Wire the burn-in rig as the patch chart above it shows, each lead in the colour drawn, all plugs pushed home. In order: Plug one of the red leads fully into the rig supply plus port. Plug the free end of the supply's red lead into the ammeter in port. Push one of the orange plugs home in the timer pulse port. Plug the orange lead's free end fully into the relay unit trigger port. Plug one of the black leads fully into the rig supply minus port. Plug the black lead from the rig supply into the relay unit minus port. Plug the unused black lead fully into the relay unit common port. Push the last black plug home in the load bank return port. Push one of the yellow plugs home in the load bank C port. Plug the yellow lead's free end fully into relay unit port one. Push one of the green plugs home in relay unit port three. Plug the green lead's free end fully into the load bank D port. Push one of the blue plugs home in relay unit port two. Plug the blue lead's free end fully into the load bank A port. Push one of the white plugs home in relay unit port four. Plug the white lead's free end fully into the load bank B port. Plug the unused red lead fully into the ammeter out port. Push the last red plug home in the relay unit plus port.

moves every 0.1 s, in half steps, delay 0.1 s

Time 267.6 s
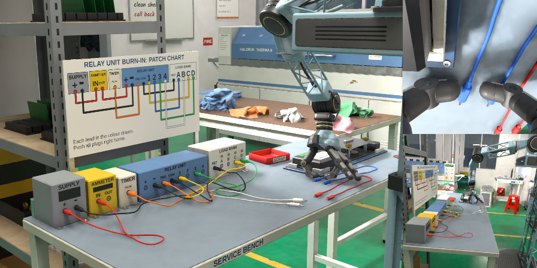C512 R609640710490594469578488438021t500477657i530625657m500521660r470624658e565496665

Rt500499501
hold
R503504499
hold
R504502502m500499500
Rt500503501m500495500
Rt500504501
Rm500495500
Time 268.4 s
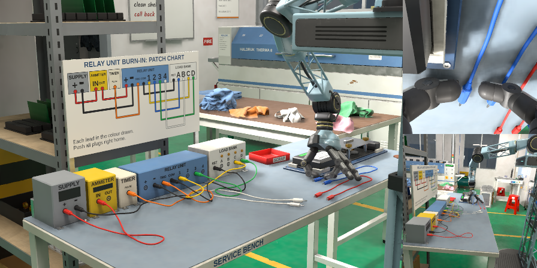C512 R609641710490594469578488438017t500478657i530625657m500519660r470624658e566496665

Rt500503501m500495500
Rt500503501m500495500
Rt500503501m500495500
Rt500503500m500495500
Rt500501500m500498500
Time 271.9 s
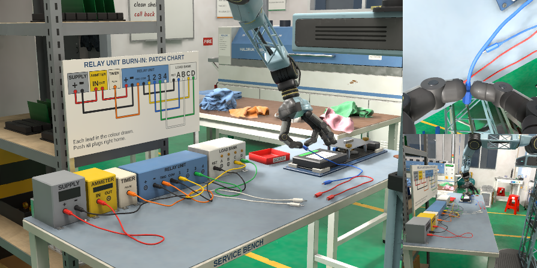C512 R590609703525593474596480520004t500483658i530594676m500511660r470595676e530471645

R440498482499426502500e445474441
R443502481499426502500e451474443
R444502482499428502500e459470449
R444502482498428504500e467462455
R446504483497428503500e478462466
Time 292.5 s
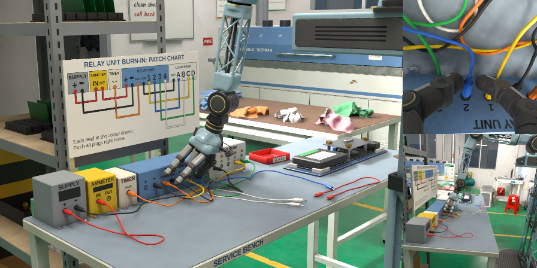C512 R496628685466592518435491424013t500480676i530625657m500517678r470618662e544453654

Rt500501499m500498499
Rt500510496i500496503m500484493r500499501
Rt500519491i500493506m500469484r500495504
Rt500526486i500493506m500461476r500491508
Ri500492506m500462477
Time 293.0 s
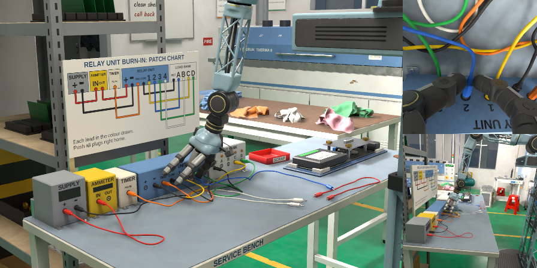C512 R496628685466592518435491424006t500484676i530621660m500513678r470622659e544453654

Rt500526487i500492506m500462477r500492506
Ri500492506r500492506
Ri500492505r500492505
R499498502i500492505r500493504
R498498504i500492505
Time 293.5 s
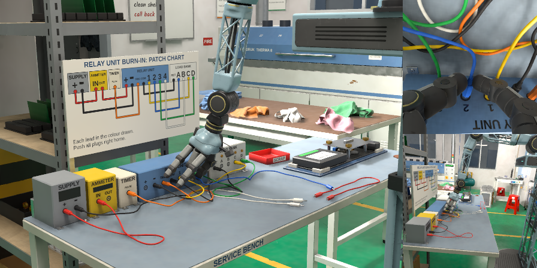C512 R496628685466592518436491424004t500485675i530609669m500513677r470610669e544453654

R496498505i500492505r500494503
R494498508i500493504r500493504
R493498512
R490498513r500494503
R488498517
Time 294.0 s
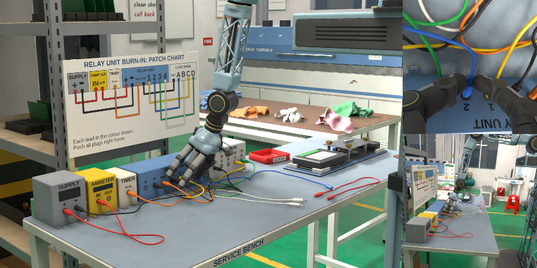C512 R496628685467593518436491424005t500485675i530599675m500513677r470600674e544453654

R486498516
hold
Ri500499500r500498501
hold
hold
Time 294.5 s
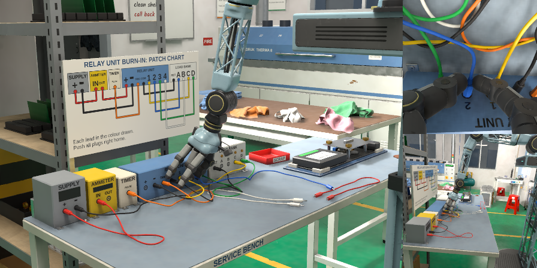C512 R495628686467593517436491424005t500485675i530598676m500513677r470596676e545454655

R498498505t500519491i500499500m500470484
R502498501t500507498m500489496r500500499
Rt500499500i500501500m500499500r500501500
R500498500i500501500m500501500
Rt500499499
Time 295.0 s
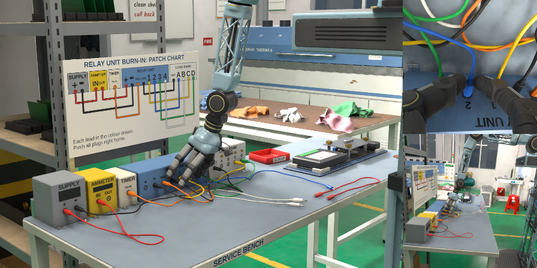C512 R496628686466592518436491424008t500483676i530597675m500515678r470596676e545453655

Rm500500499
R500494500t500499499m500500499
R503488499t500498500
R508478492
R516468483i500508496m500501500r500508495
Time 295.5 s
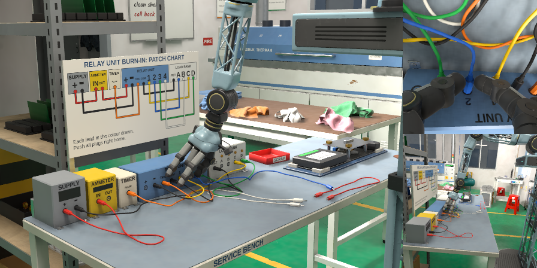C512 R496626686466592518435491424010t500482675i530597676m500515677r470596676e544452654

R526452470t500499501i500516490m500502501r500514492
R537440460i500516490r500516490
R547434448i500516489r500516489e506422481
R548436447i500513490m500501500r500514489e510426482
R539450456i500509493r500511491e507442484
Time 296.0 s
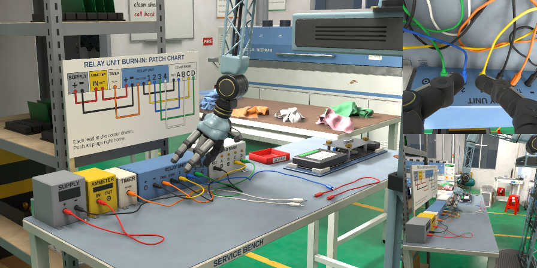C512 R504613677466592518435491424013t500481676i530617663m500517678r470615665e545438651

R525468472i500505495r500507494
R511486485
Ri500501499
hold
hold
Rt500496502m500504502
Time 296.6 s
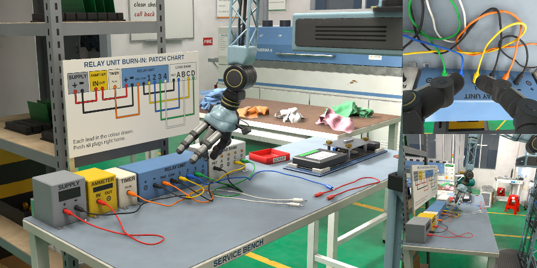C512 R509607672466592518435491424014t500480676i530625657m500518678r470624657e545429648

Rt500480507m500521506
Rt500453507m500546506
Rt500440501m500561499
R502500501t500448495m500552494
Rm500530493r500501500
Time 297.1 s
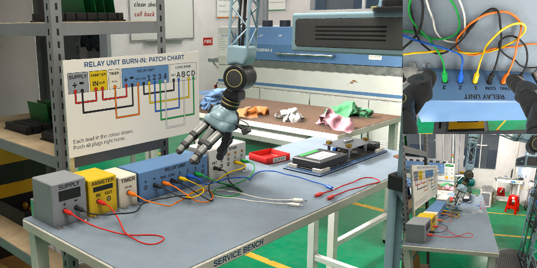C512 R509607672466592518435491424114t500433683i530624657m500571684r470624657e546429648

Rt500481494
hold
hold
R512488503500498500500t500502499m500497500
R528478510500496500500t500507500m500493500
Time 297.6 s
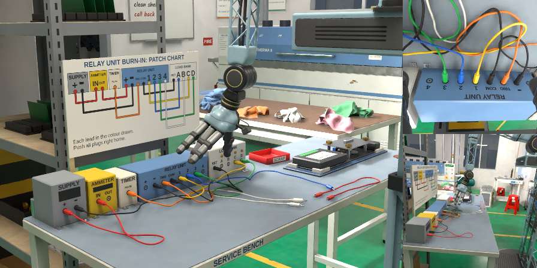C512 R509607672466592518435491424152t500407676i530624657m500590678r470625657e546429648

R554480522500486500500t500509500m500491500
R573490528499476502500t500510499m500490499
R582498532497470501500t500509499m500490499
R573500528497470501500t500508499m500490500e611504555
R560502522498472499500t500507499m500490500e593510543
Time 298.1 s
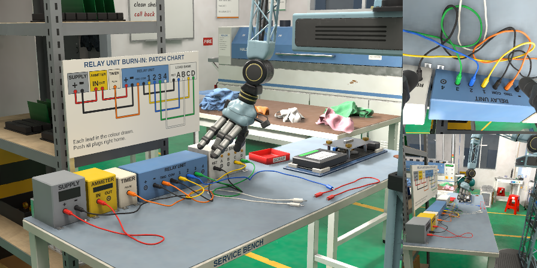C512 R524604677464593512449491414129t500422676i530624657m500574678r470625657e563426657

R549504517498474499500t500507500m500490500e587510536
R550504520498474499500t500507500m500489500e598512536
R547504516498476499500t500507500m500489500e605516535
R542502514498480499500t500508500m500489500e606518532
R531502514500484500500t500508500m500489500e572514521
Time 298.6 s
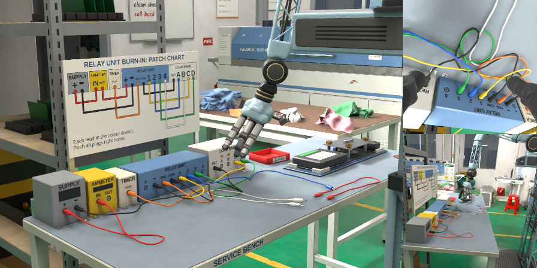C512 R537605681463593502470491405104t500431676i530624657m500558678r470625657e586428666

R527502514500484500500t500509500m500488498e522504505
R527504508498484499500t500509500m500488493
R528504506498482499500t500509500m500488488
R529502508498482499500t500509500m500490485
R530502511498482499500t500509500m500491489
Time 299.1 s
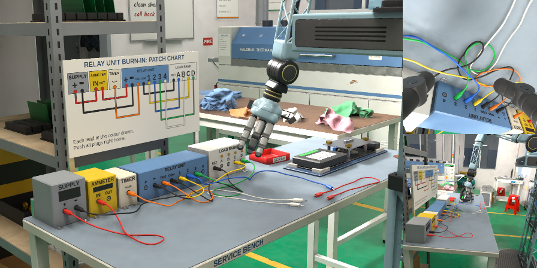C512 R544605684464593496484490402072t500443676i530624657m500538668r470625657e591429668

R548506519499472497500t500510496m500491495
R579508530500452496500t500510490m500490498
R606510538498436495500t500511486m500494499
R618510541498432495500t500510486m500495500
R619512542500436496500t500510490m500498500
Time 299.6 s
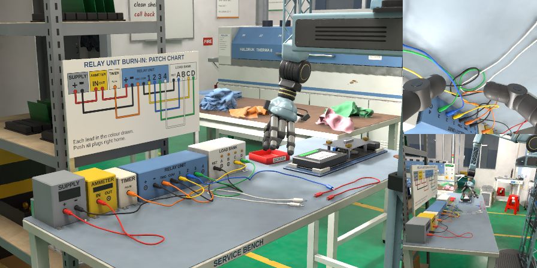C512 R563607690470594482522489403043t500460665i530624657m500526660r470625657e582431666

R619512543500440496500t500508495e519538517
R615512542500448496500t500507499e529538519
R607512540501460498500t500506501
R585508531501476498500t500499501m500499500
R555504520501490498500t500499499i500498502m500493498r500499501
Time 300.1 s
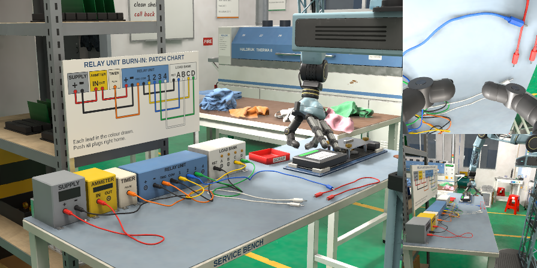C512 R591610700482594472562488422030t500471658i530624657m500524660r470625657e587440671

R525502509t500502500i500501500m500498500r500500499
R507502503t500506500m500499500
hold
Rt500502499i500499500m500496499r500502498
Rt500505497i500496503m500489495r500501500
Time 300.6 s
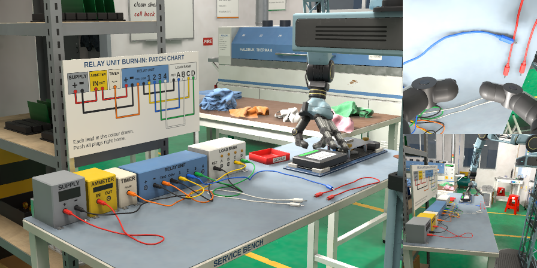C512 R597610702484594471563488423023t500475658i530624658m500521660r470620661e590443672

Rt500502500i500501499m500501500r500505496
Rt500501501i500505496m500504502
Ri500505496
Ri500504496
hold
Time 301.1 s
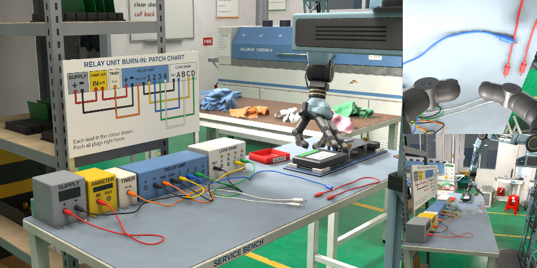C512 R597610702484594471563488423021t500477658i530623658m500521660r470624657e590442672

Ri500502498
R502498496500496500500i500504496
R508496491500486500500e486502498
R514498484500472500500e470502493
R519512476500452500500i500503497e449520493
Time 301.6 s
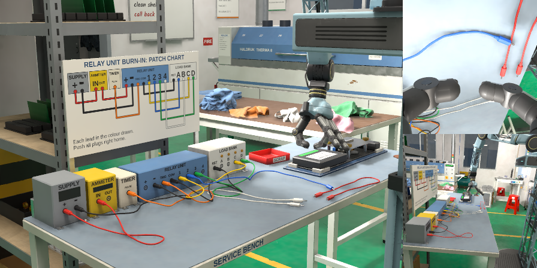C512 R598610701485594470568488428021t500476658i530622660m500521660r470624657e589442671

R522528470500434500500e440536493
R524536471500426500500e421546487
R523536473501424498500e414548482
R520534474501424498500i500503497e410546476
R520536474501424498500e422538474
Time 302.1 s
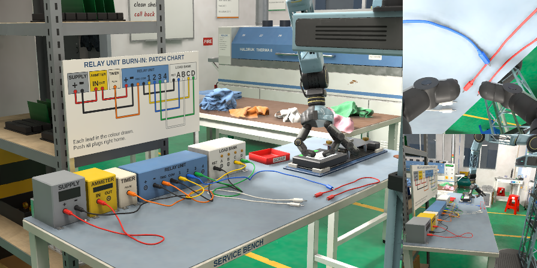C512 R604617694503594467597489477021t500476658i530621660m500521660r470625657e574450669

R523540473501426498500e428542475
R523540473501434498500i500503497e453534484
R520534474502452496500
R514524482501472498500i500503497e482516492
R509514489i500503497
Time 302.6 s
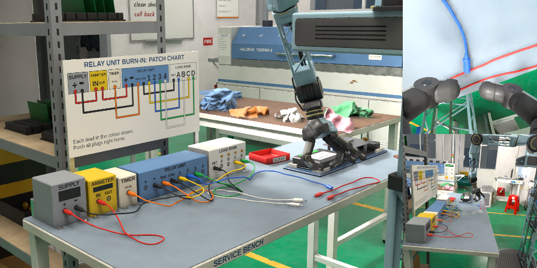C512 R609626688520594474594488531021t500476658i530619662m500521660r470625657e560458664

Ri500506494
hold
Ri500507494
hold
R499510502i500504497
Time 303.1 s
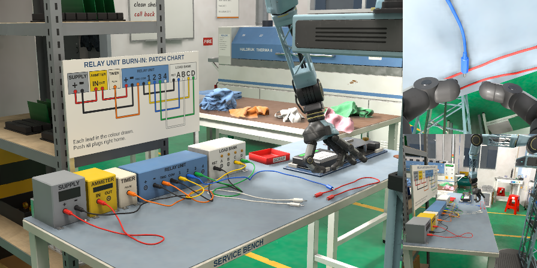C512 R610627687521594475594488533021t500476658i530621661m500521660r470625657e559460664

R498524504i500503497
R498540504t500501500m500499500
R498548505500498500500t500503499i500499500m500495498r500498501
R498548504t500502500i500501499m500498500r500500499
R499540502t500502499i500500501m500497499r500499500
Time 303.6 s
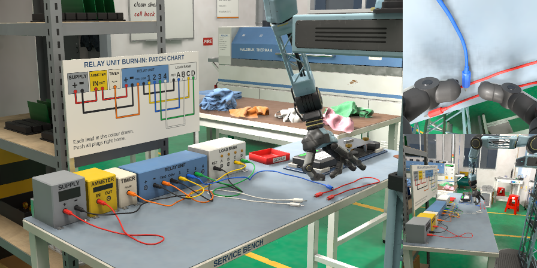C512 R610635688521594474593488534018t500478658i530623658m500519659r470623658e559467665

R500528500t500505498i500496504m500493497r500496504
R500520500t500499500i500499500m500499500r500501499
R500510500t500500501i500501499m500502502
R500504500
Ri500503497r500502499
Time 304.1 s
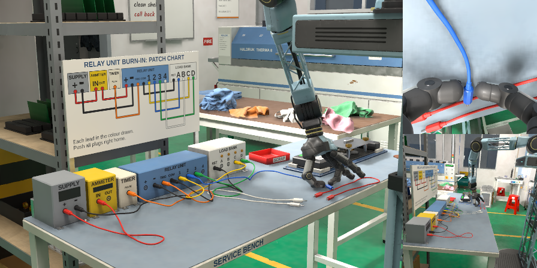C512 R609641688521594474593488534013t500480656i530621661m500517660r470623658e560474665

Rt500498502i500504496
Rm500501500
Ri500503497
Rt500498503i500503497
R502504501t500500502i500504496m500497500
Rt500504502m500495500
Rt500504501m500495500
